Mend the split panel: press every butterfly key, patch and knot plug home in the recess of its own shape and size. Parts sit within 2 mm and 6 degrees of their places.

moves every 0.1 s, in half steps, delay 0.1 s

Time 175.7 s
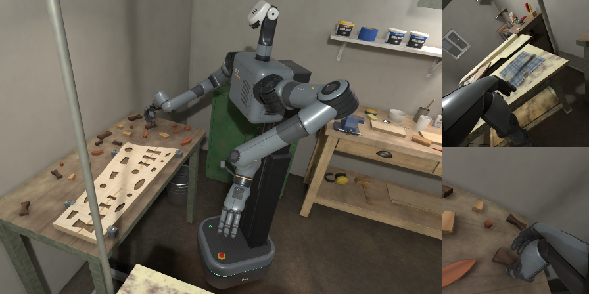C533 R411711631500600500432500573031t517523624i526571625m506571624r487540566e508643653 L526687420500600500531500595096t517513622i529394623m506393625r482393621e590571432

hold
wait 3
R500510502
R500520502
R500526500
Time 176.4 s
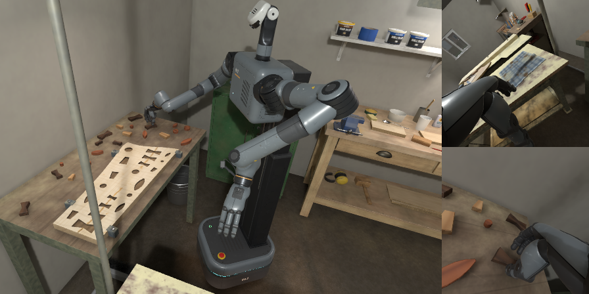C533 R411712631500600500432500574031t517523624i526571625m506571624r487540566e508643653 L526687420500600500531500595096t517513622i529394623m506393625r482393621e590571432

R500526500
R500524500e496502498
R500520500
R500510500
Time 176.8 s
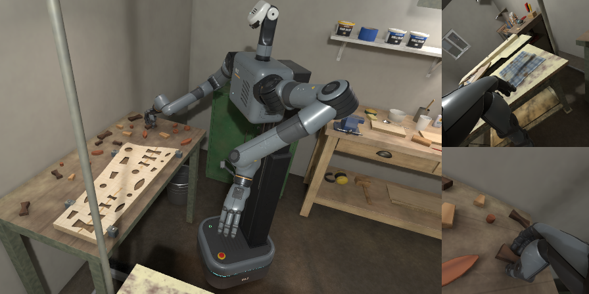C533 R411718631500600500432500574031t517523624i526571625m506571624r487540566e507645651 L526687420501600500531500595096t517513622i529394623m506393625r482393621e590571432

hold
hold
hold
R502498502
